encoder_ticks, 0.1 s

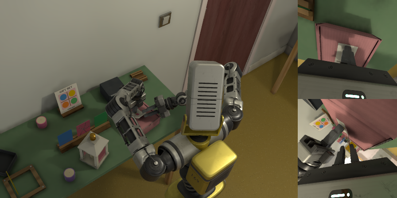R joints 91 50 -126 118 -69 -10 86, 425 -41 114, 38 84 -40, -61 -10 -79, 16. L joints 103 -3 -127 67 -60 62 66, 492 -21 79, 0 0 -100, 13 -99 0, 0. Torso joints 454. Base. Camera -432 717 1592, 48 -43 -76, -60 -80 7
3089,2620,611,3388,1263,1938,3021,16,3219,2016,604,2814,1361,2758,2795,0,454,0,0,2048

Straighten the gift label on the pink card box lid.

3074,2674,644,3412,1223,1978,3039,16,3219,2017,603,2816,1361,2757,2795,0,453,0,0,2048
